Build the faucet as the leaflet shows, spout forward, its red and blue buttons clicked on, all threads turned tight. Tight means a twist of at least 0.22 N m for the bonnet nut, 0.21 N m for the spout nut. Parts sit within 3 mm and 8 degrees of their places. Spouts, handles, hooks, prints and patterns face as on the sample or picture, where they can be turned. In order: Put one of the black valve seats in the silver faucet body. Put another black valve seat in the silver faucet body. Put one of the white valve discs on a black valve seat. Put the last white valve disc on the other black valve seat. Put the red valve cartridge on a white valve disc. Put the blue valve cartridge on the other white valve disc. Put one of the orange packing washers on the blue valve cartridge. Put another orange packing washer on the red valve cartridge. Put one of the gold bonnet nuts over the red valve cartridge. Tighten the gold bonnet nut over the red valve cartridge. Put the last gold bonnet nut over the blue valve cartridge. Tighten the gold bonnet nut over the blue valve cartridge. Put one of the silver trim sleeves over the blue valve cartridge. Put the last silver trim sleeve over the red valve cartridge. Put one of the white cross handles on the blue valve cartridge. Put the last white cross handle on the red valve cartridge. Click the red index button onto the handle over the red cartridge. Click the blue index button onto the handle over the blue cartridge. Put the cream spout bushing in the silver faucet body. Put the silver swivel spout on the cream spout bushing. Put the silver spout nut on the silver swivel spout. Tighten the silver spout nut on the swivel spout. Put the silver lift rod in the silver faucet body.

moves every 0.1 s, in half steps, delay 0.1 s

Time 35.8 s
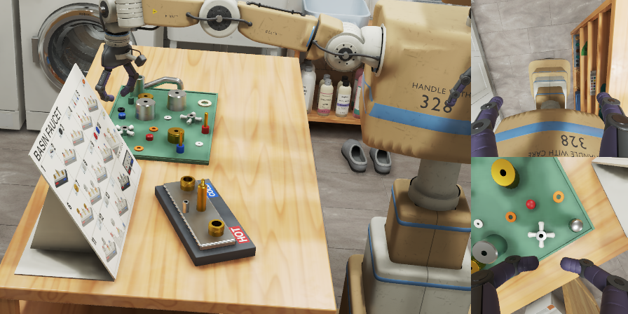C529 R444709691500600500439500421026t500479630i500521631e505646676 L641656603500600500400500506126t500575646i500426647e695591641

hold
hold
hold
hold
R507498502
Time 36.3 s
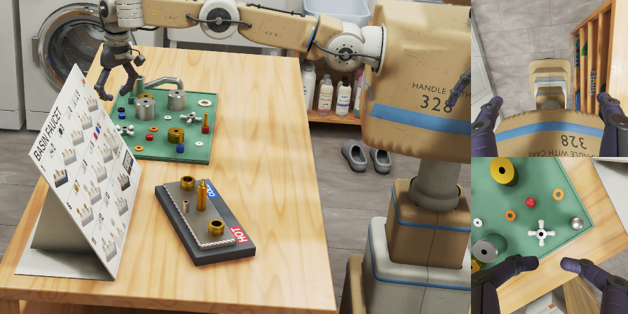C529 R443709691500600500439500421026t500479630i500521631e505646676 L641656603500600500400500506126t500575646i500426647e694591641

R508496501
hold
hold
hold
B496499498
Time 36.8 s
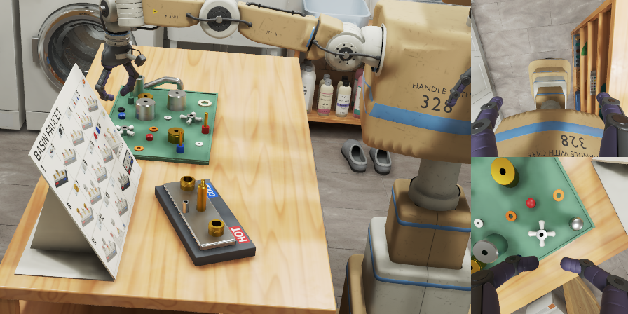C529 R444709691500600500439500421026t500479630i500521631e505645676 L641656603500600500400500506126t500575646i500426647e694591641

B484496494
B469492489
B458488486
B456488485
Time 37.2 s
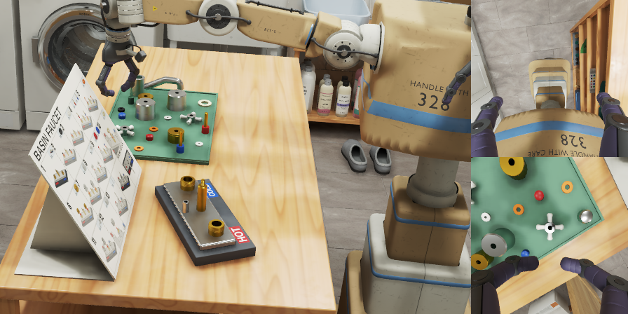C529 R442709708500600500437500422026t500479630i500521631e503646692 L637655616500600500400500509126t500575646i500426647e691591652

B461490487
B476494491
hold
R507496490
